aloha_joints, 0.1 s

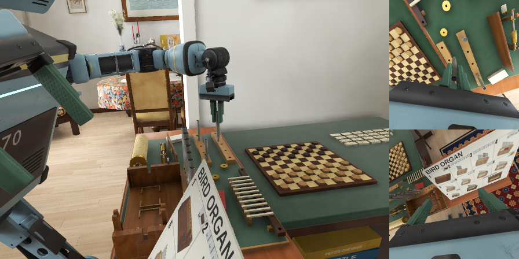R joints 130 74 -65 134 -83 95 -118, 402 -294 365, 49 11 -87, 3 -99 -11, 110. L joints 117 50 -89 85 -90 91 -82, 567 334 168, 1 0 -100, -89 46 -1, 12. Torso joints 414. Base. Camera 561 -511 453, -8 93 -36, 100 7 -5
[2.034, 0.874, -1.558, 1.492, -1.569, 1.586, -1.425, 0.11, 2.277, 1.283, -1.142, 2.344, -1.445, 1.657, -2.052, 1.00, 0.414, 0.000, 0.000, 0.000]

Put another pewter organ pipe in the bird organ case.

[2.041, 0.788, -1.558, 1.535, -1.563, 1.593, -1.193, 0.00, 2.276, 1.284, -1.142, 2.345, -1.446, 1.656, -2.053, 1.00, 0.414, 0.000, 0.000, 0.000]
